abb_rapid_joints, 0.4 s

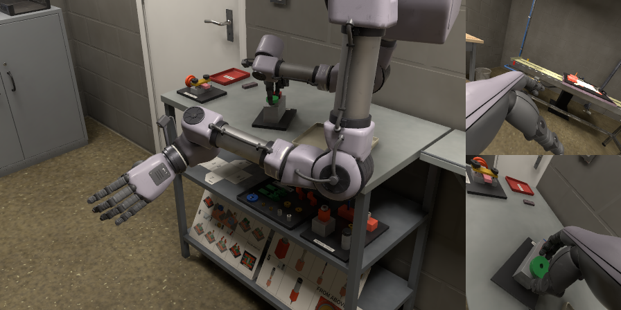R joints 7 0 85 -36 -84 78, 454 -375 100, -2 0 -100, 23 -97 0, 49, tips 15 14 124, 23 78 125, 5 78 126, -12 42 59, -27 39 54. L joints -6 9 107 126 66 -47, 492 392 176, 81 27 -51, 24 -96 -12, 96, tips 15 12 123, 26 -105 124, 5 -106 125, -16 -106 122, -40 -102 103. Torso joints 647. Base. Camera -154 1020 734, 42 -76 -49, -89 -46 -4
T_ROB_R: MoveAbsJ [6.6,0.5,84.8,-35.7,-84.0,78.0], vmax, fine, tool0;
T_ROB_R: g_MoveTo 48.6;
T_ROB_R: Set_thumb [14.7,14.4,124.2];
T_ROB_R: Set_index [23.3,77.9,125.4];
T_ROB_R: Set_middle [5.0,78.2,125.6];
T_ROB_R: Set_ring [-11.6,41.6,59.3];
T_ROB_R: Set_little [-27.5,39.2,53.7];
T_ROB_L: MoveAbsJ [-6.4,9.1,107.2,126.2,66.4,-47.3], vmax, fine, tool0;
T_ROB_L: g_MoveTo 96.0;
T_ROB_L: Set_thumb [15.0,12.0,123.1];
T_ROB_L: Set_index [25.9,-105.4,124.4];
T_ROB_L: Set_middle [5.0,-106.2,125.3];
T_ROB_L: Set_ring [-16.1,-106.4,121.7];
T_ROB_L: Set_little [-39.7,-102.0,103.2];
Set_torso [647.2];
Set_base [0.0,0.0,0.0];

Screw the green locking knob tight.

T_ROB_R: MoveAbsJ [-4.5,11.4,99.4,-6.1,-62.1,29.8], vmax, fine, tool0;
T_ROB_R: Set_thumb [14.7,15.4,124.2];
T_ROB_R: Set_index [23.8,78.4,125.4];
T_ROB_R: Set_middle [5.0,78.8,125.5];
T_ROB_R: Set_ring [-11.5,40.1,65.7];
T_ROB_R: Set_little [-27.3,37.7,59.1];
T_ROB_L: MoveAbsJ [-6.3,9.0,107.1,126.1,66.4,-47.3], vmax, fine, tool0;
Set_base [0.2,0.0,0.0];
